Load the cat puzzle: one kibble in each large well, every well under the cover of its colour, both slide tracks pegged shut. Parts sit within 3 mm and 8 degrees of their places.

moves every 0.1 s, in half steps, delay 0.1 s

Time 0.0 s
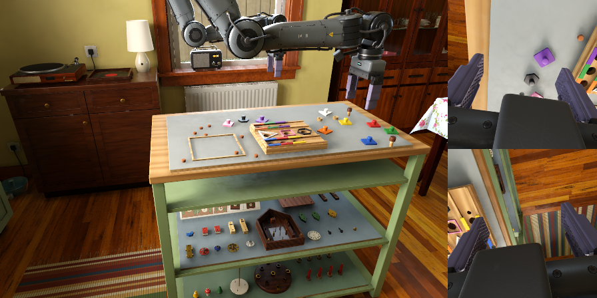C527 R604573474500600500520500402094e514524461 L557581605500600500520500402094e469534582

hold
B499500497
B496500489
B492501478
B488502467
B485502457
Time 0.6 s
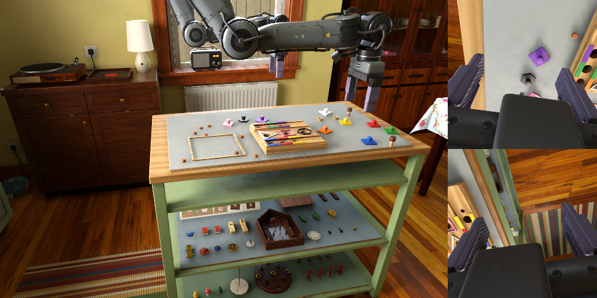C527 R599573467500600500515500401094e511524459 L559581599500600500515500401094e470534581

B482502448
B479503440
B476503433
B475504428
B474504425
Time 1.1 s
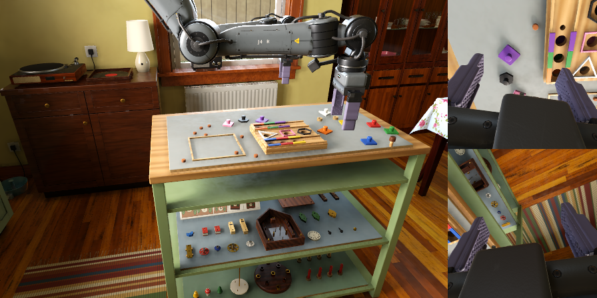C527 R574573433500600500493500400094e488524446 L563581572500600500493500400094e473534574

B473504422
B473504422
B473505423
B474505426
B476504431
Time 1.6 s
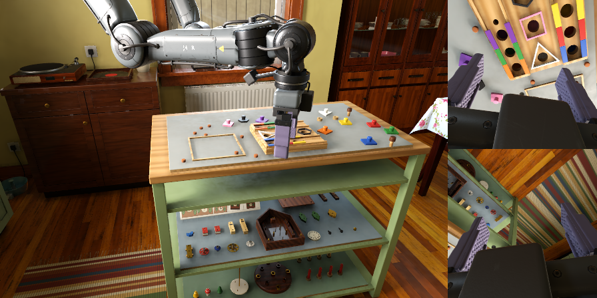C527 R530573399500600500464500407094e451524437 L561581534500600500464500407094e475534564

B478503436
B480502443
B483502452
B487502462
B490501472
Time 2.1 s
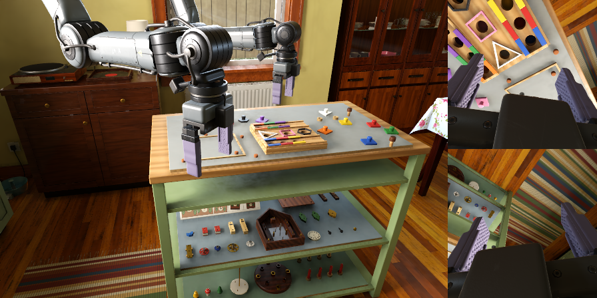C527 R492573383500600500445500417094e422524437 L551582509500600500445500417094e474534555

B494500482
hold
hold
hold
hold
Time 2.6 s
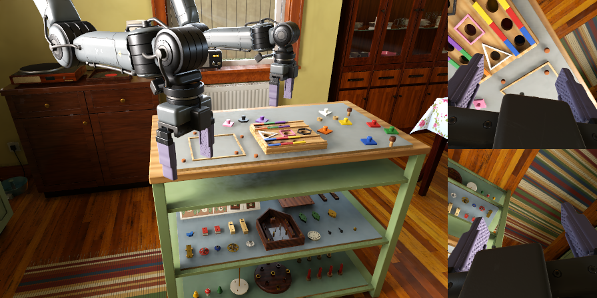C527 R485573381500600500441500419094e415524438 L549581504500600500441500419094e473534553

hold
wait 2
R500508500e500508500 L500508500e500508500
R500522500e500522500 L500522500e500522500
R500538500e500536500 L500538500e500536500
R500548500e500542500 L500548500e500542500
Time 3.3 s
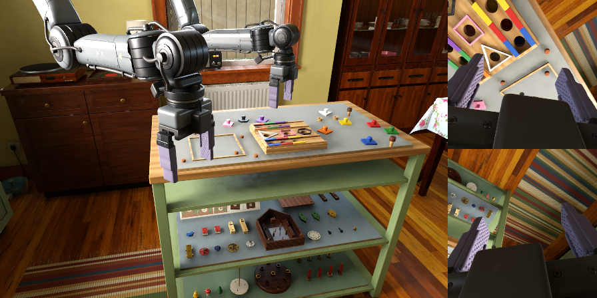C527 R485576381500600500441500419094e415526438 L549584503500600500441500419094e473536553

R500552500e500544500 L500552500e500542500
R500546500e500542500 L500546500e500542500
R500544500e500542500 L500542500e500542500
R500540500e500542500 L500540500e500542500
R500540500e500542500 L500542500e500542500
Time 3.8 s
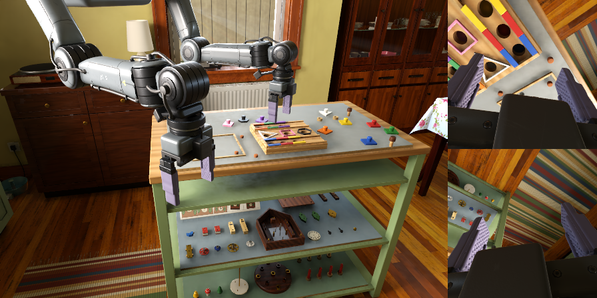C527 R485589381500600500441500419094e415537438 L549597503500600500441500419094e473548553

R500540500e500542500 L500540500e500542500
R500540500e500542500 L500538500e500542500
R500532500e500542500 L500532500e500542500
R500518500e500530500 L500520500e500530500
hold
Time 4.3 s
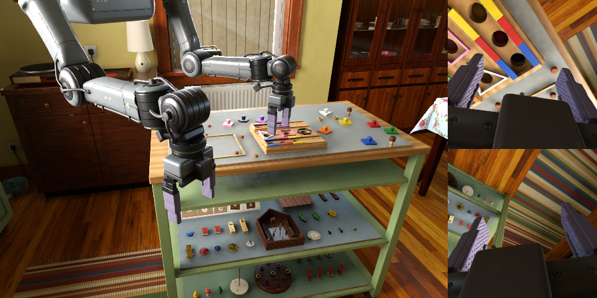C527 R485599381500600500441500419094e415549438 L549608504500600500441500419094e473559553

hold
L500500500
hold
hold
L506502524500508500460
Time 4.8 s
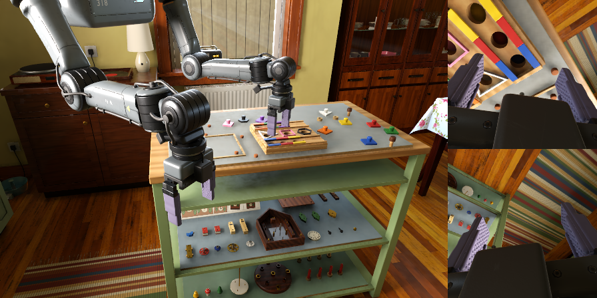C527 R485600381500600500441500419094e415550438 L549608504500600500441500419094e473561553

L514506552500516500460
L522510579500524500460
L525510593500530500500
L526510600500534500460
L526512602500534500460
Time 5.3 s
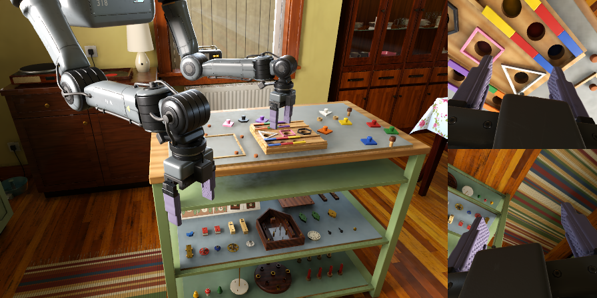C527 R485600381500600500441500419094e415550438 L554610522500600500426500433065e471562557

L526512602500532500468
L526512602503532499500
L528512602503534499500
L526512600500532500500
L525514597500532500500
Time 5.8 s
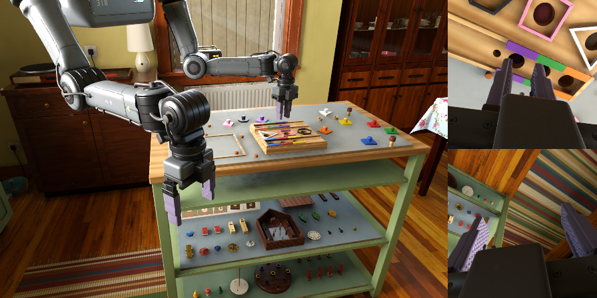C527 R485600381500600500441500419094e415550438 L561613550500600500408500460026e472562563

L524520588500530500500
L518526565500522500500
L510526536500516500500
L503518514
hold
